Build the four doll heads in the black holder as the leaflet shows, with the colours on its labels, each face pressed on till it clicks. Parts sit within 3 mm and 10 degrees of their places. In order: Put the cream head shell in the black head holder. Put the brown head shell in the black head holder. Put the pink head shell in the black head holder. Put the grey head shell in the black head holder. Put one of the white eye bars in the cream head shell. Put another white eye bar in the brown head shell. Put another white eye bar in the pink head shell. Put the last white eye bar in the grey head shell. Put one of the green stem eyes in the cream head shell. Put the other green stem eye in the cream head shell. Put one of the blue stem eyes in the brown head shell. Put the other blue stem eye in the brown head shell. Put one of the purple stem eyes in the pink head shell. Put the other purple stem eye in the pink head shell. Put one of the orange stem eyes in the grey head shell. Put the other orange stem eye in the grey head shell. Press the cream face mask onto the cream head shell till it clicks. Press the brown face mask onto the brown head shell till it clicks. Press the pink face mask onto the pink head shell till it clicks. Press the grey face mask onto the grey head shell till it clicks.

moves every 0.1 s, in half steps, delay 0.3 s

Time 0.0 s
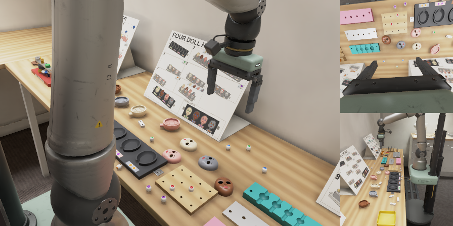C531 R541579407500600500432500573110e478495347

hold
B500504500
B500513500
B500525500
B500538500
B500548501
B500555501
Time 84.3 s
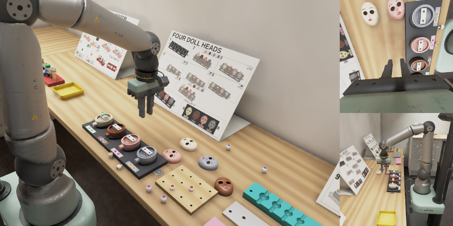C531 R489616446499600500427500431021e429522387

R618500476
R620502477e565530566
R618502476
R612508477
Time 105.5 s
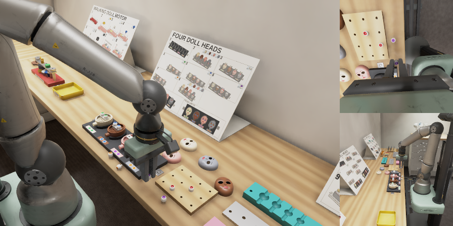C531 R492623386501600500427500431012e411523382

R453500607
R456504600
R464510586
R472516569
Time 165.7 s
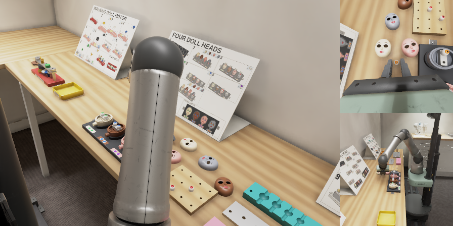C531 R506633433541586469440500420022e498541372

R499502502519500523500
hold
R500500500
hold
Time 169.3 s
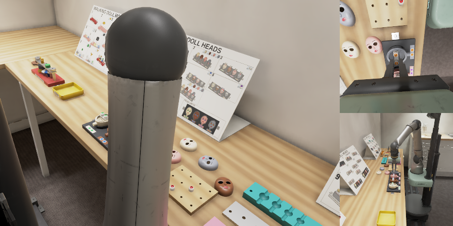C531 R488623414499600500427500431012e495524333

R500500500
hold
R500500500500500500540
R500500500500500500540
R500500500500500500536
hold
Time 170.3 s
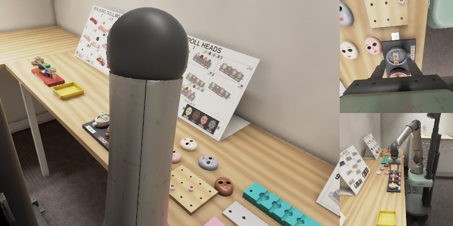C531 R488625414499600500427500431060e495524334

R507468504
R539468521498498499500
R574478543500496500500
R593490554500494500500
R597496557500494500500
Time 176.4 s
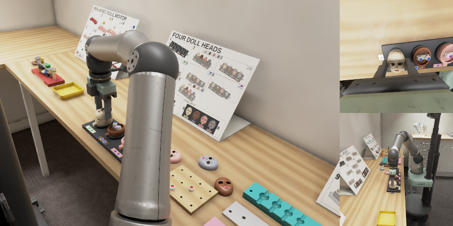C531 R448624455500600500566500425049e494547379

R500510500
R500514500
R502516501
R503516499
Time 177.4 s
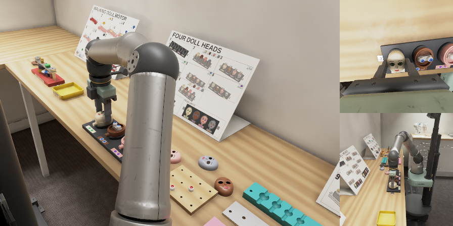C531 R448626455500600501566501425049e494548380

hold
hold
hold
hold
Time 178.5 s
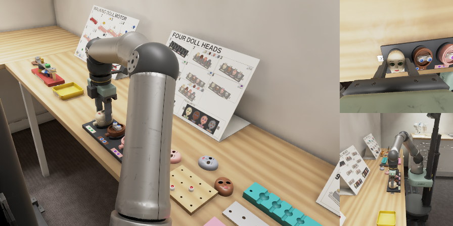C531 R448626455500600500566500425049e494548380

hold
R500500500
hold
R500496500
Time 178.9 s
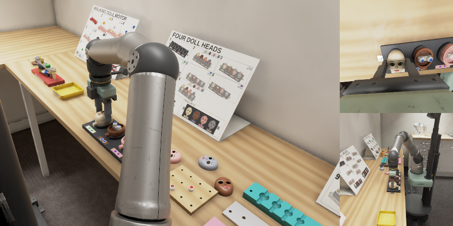C531 R449626455500600500566500425064e495548380

R500482500
R504462498
R525448482500504500500
R551444466500510500500
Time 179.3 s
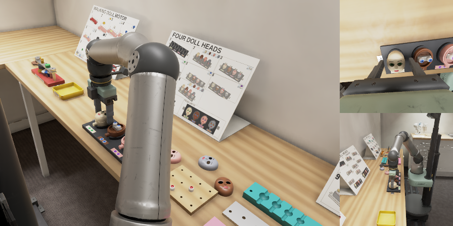C531 R449626455500600500566500425070e495548380

R576460448500514500500
R592482437498516499500
R598494431498520499500
R598498431500522500500
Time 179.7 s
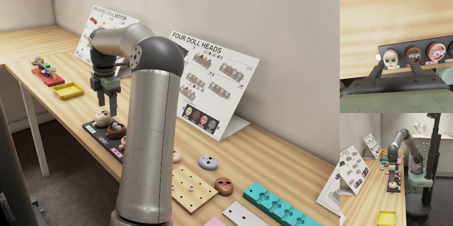C531 R454615451500600500563500422070e497542373

R601500430500522500500
R600500432498522499500
R600500432498524499500
R600500432500524500500
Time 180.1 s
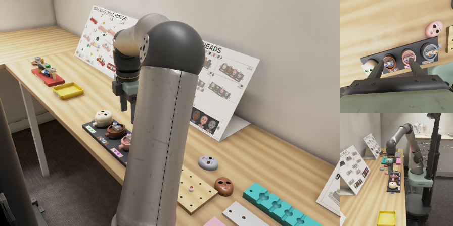C531 R476613436500600501551501414070e503531353

R600500432500524500500
R598500431498524499500
R600500432498524499500
R600500432498524499500
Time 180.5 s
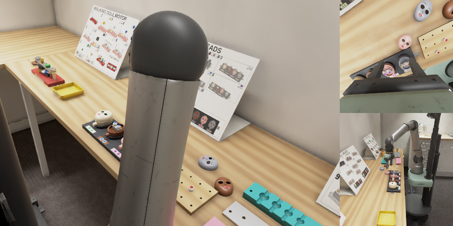C531 R498613421500600501534501406070e501524335

R600500432498522499500
R597504433500520500500
R590516438500516500500
R576530448498514499500
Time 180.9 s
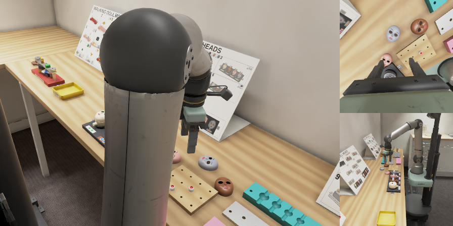C531 R521613405500600500516500401070e495522324

R551544466498510499500
R529550480498506499500
R511540493
R504528498
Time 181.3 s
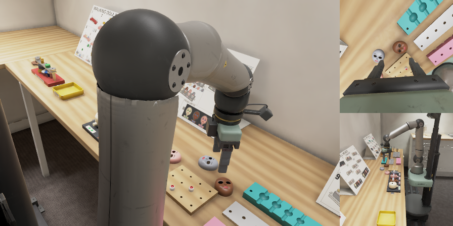C531 R540617392500600500503500400070e495522322

R498514499
hold
hold
hold
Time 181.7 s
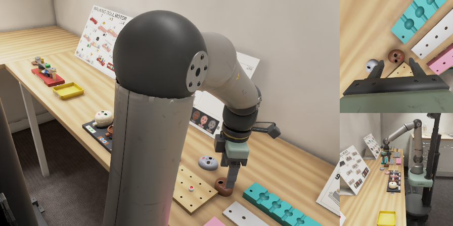C531 R544626389500600500500500400070e499523324

hold
R502514501
R502528501
R500536500
R498536499
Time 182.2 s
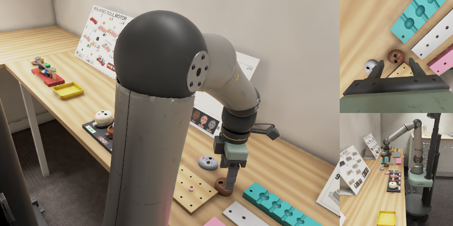C531 R544626389500600500500500400070e499523324

R500528500
R500518500
hold
hold
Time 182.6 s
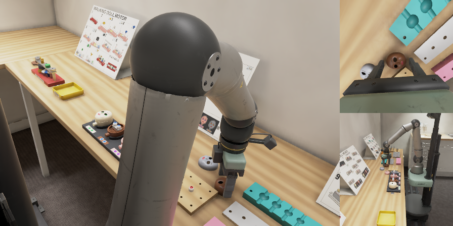C531 R544634389500600500500500400070e503523327

hold
R500500500500500500460
R500500500500500500460
R500500500500500500460
R500500500500500500490
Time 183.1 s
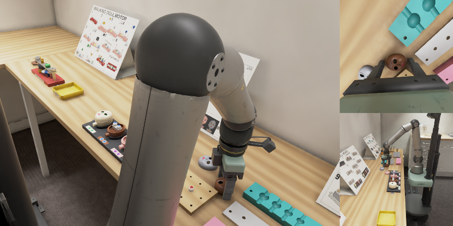C531 R544636389500600500500500400070e504524327

R500490500500498500490
R500468500502498501490
R492440505502504501500
R482414510500512500500
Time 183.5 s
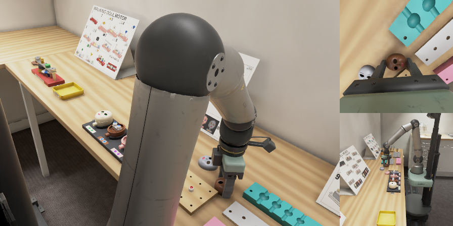C531 R544636389500600500500500400058e504524327

R457416528498518499500
R423440549500524500500
R400468563499528502500
R392488565499530502500
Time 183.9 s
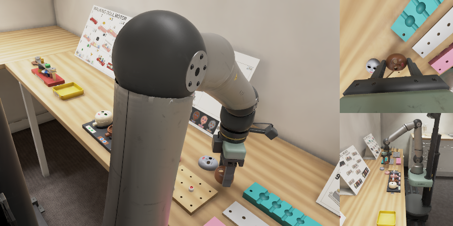C531 R542623390500600501497501400058e497522323

R390498569500534500500
R388500568502536501500
R390500569502536501500
R390500569502534501500
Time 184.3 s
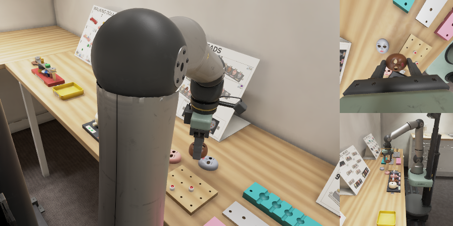C531 R522614403500600500476500403058e494522324

R390502569501534503500
R391502567499534502500
R394502566500530500500
R399502562502526501500
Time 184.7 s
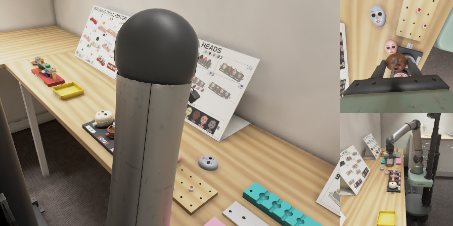C531 R497614418501600500451500413058e499524334

R413506555502520501500
R429514543502514501500
R452518529502508501500
R476520516
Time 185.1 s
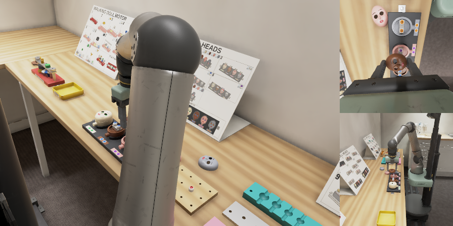C531 R473614433500600500432500427058e500530351

R491516506
R497508501500500500500
hold
hold
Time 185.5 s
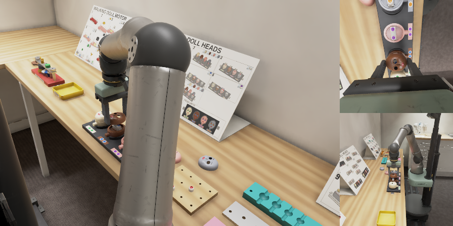C531 R462618440500600500427500431058e498534361

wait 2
R502514501500502500500
R500524500
R500526500
R500520500
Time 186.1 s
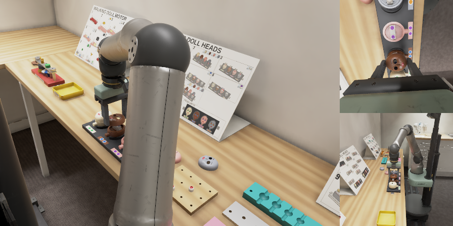C531 R462619440500600500427500431058e498534361

R500516500
R500510500
R500508500
R500510500
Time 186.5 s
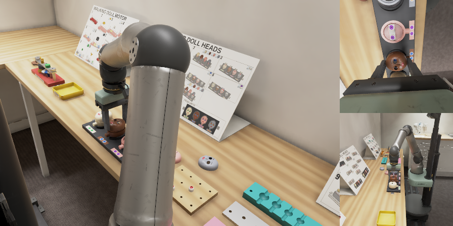C531 R462624441500600500427500432058e498535363

R500514500
R500518500
hold
hold
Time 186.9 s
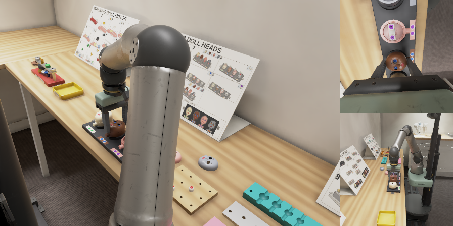C531 R462626441500600500427500432058e498536364

R500508500
R500498500
R500492500
R500488500
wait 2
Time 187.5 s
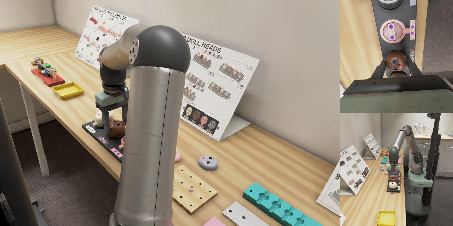C531 R462626441500600500427500432058e498536364

hold
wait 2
R500506500
R500512500
R500510500
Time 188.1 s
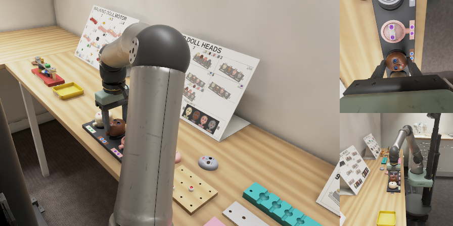C531 R462624441500600500427500432058e498535363

hold
hold
R500502500500500500511
hold
hold
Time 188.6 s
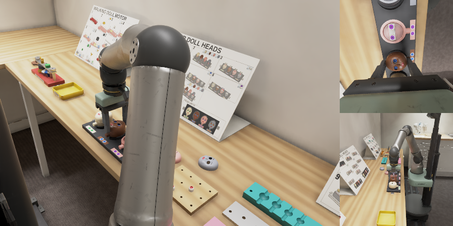C531 R462626441500600500427500432058e498536364

hold
R500490500
R500470500
R517452492500510500500
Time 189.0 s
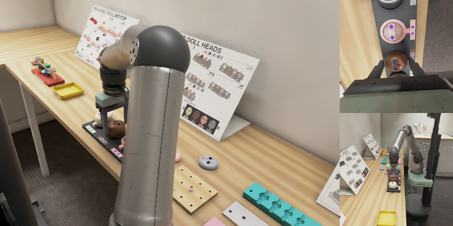C531 R462626441500600500427500432069e498536364

R546444479500530500500
R578452463500550500500
R601474454500568500500
R611492448500578500500
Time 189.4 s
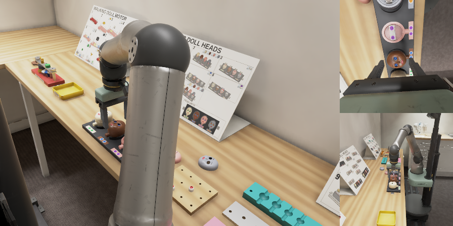C531 R463620440500600500425500434069e498534361

R614498448500582500500
R608508449497578501500
R600522455497570501500
R576538467498552499500
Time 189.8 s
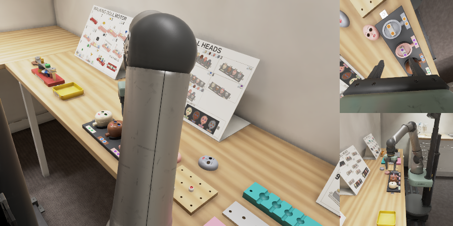C531 R484613430500600501402500478069e499527345

R546550479501532498500
R523548488501518498500
R509534496
R502522501
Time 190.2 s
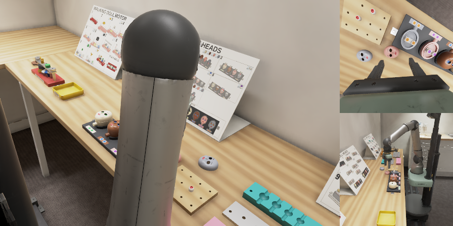C531 R505618420500600500405500530069e499525337

hold
hold
hold
hold
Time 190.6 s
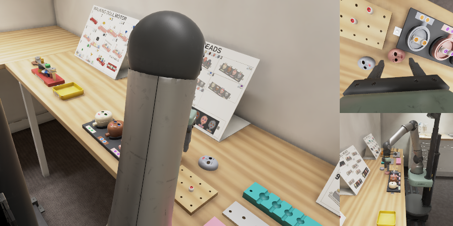C531 R508626419500600500407500538069e501525339

hold
R499514502
R501528503
R501536503
R499536502
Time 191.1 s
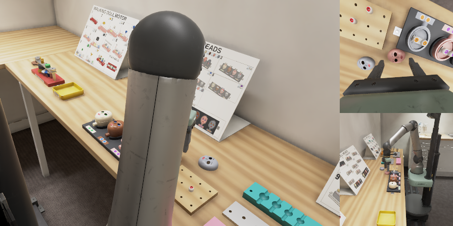C531 R508626419500600500407500537069e501525339

R500528500
R500516500
R500508500
hold
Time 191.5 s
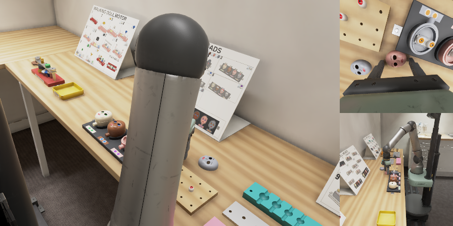C531 R508634419500600500407500537069e503527343

hold
hold
R500500500499500502460
R500500500499500502460
R500500500500498500460
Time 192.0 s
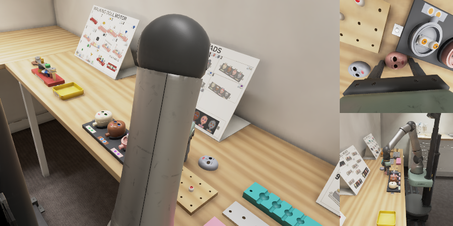C531 R509636419500600500407500537069e503527344

R500500500501498498490
R500490500500500500490
R500474500500500500490
R497450501500490500500
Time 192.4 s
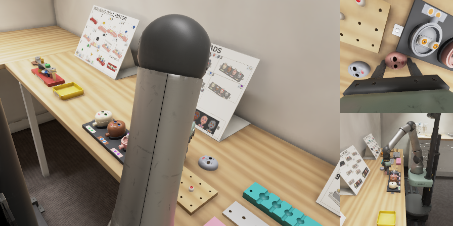C531 R509636419500600500407500537058e503527344

R492428502500474500500
R475422506500454500500
R451434512498434499500
R430456516498422499500
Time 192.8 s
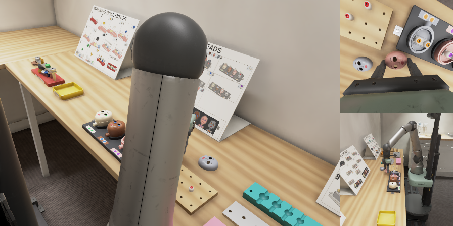C531 R508627419500600500405500531058e502526341

R421478518500418500500
R416494519499422502500
R416502519499428502500
R426508518500442500500
